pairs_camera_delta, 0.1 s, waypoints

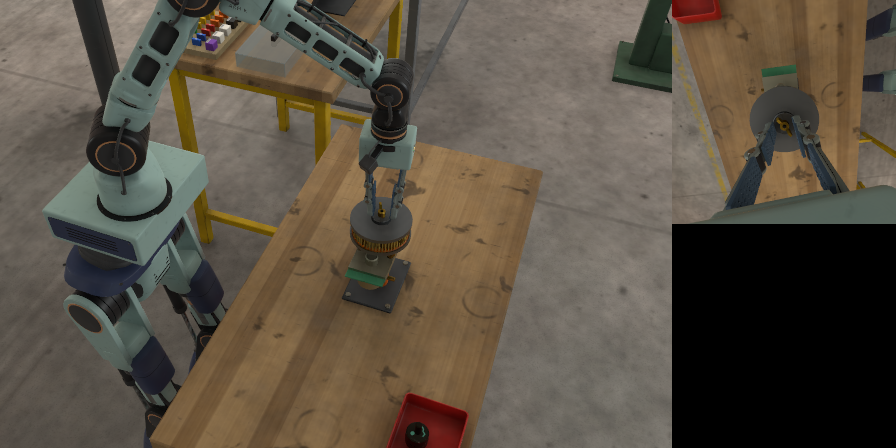R 91 -36 1379, -1 70 71, -98 -16 15, 31. Base. Camera 1185, 0 -70 -71

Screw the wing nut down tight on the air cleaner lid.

position x=-1 y=+0 z=-1 rotation rx=+0.0 ry=-0.2 rz=-0.2 grip=+3 | base forward=+0 left=+0 turn_left=+0.0
